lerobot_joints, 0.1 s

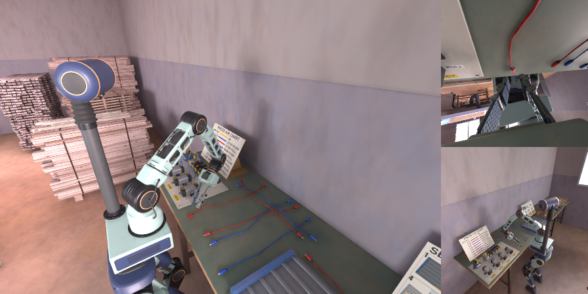R joints -20 51 6 98 -3 82 4, 298 130 66, -70 -31 -64, 41 -91 0, 28. Torso joints 368. Base. Camera -15 -695 818, 45 78 -43, 86 -50 -2
{"j1.pos": -20.4, "j2.pos": 50.6, "j3.pos": 6.2, "j4.pos": 97.8, "j5.pos": -2.8, "j6.pos": 81.8, "j7.pos": 4.0, "grip.pos": 20, "t1.pos": 368.3, "forward.pos": 0.0, "left.pos": 0.0, "turn_left.pos": 0.0}

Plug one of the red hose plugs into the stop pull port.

{"j1.pos": -20.3, "j2.pos": 51.6, "j3.pos": 5.8, "j4.pos": 101.2, "j5.pos": -2.5, "j6.pos": 77.5, "j7.pos": 4.7, "grip.pos": 20, "t1.pos": 368.2, "forward.pos": -0.1, "left.pos": -0.2, "turn_left.pos": 0.0}
